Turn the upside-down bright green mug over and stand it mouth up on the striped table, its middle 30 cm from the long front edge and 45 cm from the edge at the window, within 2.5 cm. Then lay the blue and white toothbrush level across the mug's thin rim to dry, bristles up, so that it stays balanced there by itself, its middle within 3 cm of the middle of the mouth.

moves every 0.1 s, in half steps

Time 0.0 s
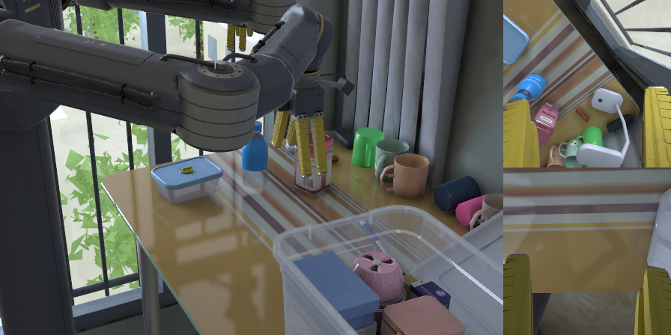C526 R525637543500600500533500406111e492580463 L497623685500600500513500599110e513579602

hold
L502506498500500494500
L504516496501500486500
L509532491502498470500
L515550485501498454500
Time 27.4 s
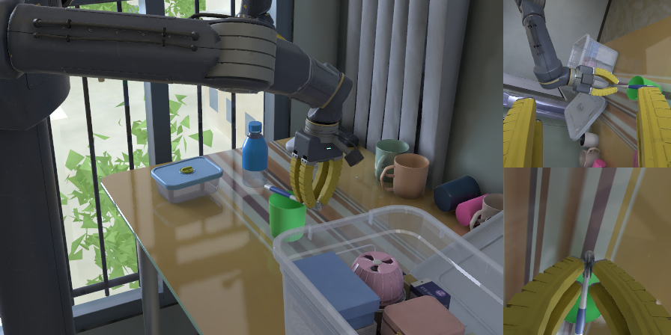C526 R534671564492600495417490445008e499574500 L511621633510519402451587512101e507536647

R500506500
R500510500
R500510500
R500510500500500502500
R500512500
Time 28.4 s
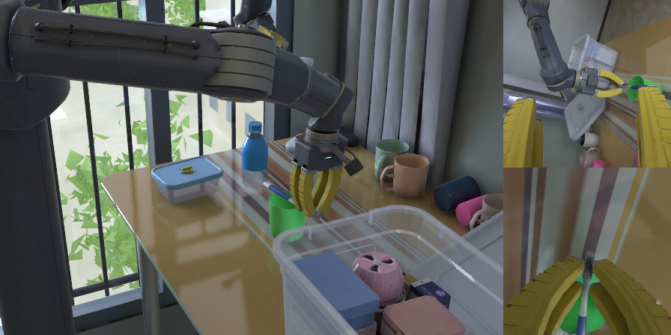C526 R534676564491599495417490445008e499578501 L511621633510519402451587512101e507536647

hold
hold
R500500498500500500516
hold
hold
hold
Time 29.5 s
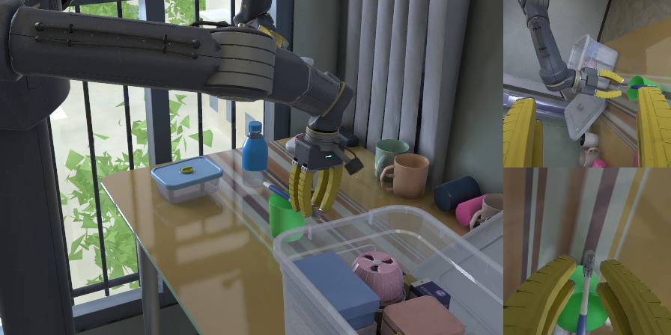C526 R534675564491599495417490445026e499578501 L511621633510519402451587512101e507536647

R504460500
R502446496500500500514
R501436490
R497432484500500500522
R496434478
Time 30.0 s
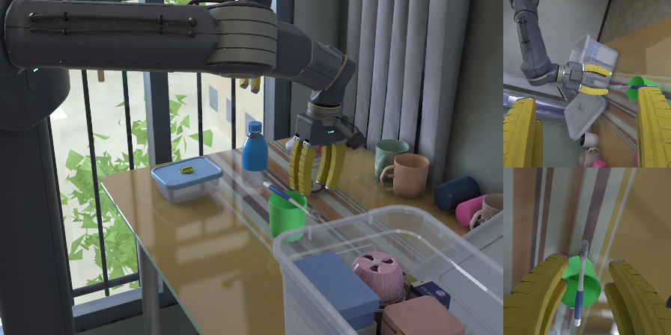C526 R535660562492600495417490445051e499566497 L511621633510519402451587512101e507536647

R495446480500500502509
R497464484
R497482492
R498492496
hold
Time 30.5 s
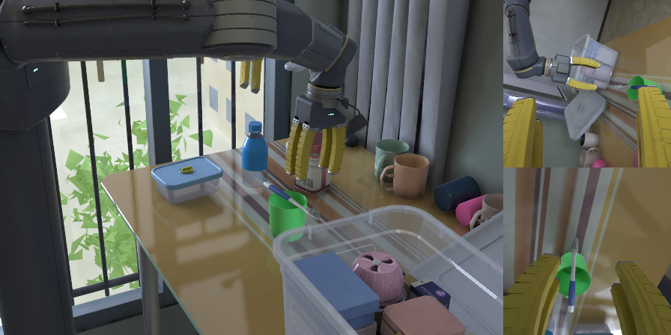C526 R534651558491599495417490445061e499559492 L511621633510519402451587512101e507536647

hold
hold
hold
hold
hold
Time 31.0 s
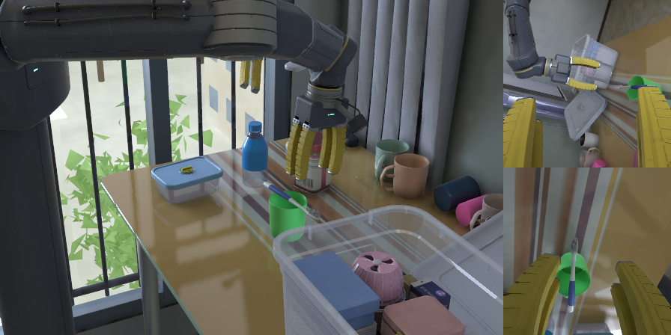C526 R534651558491599495417489445061e499559493 L511621633510519402451587512101e507536647

hold
hold
hold
hold
hold
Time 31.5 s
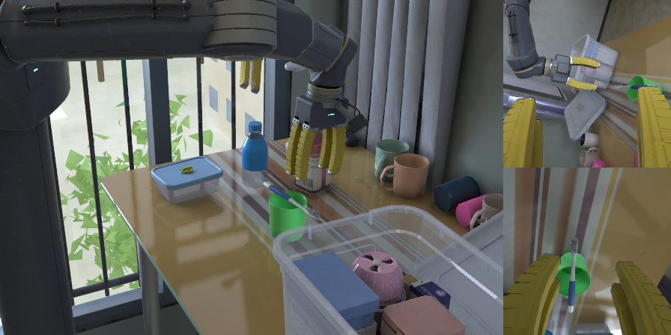C526 R534651558491599495417489445061e499559493 L511621633510519402451587512101e507536647

done
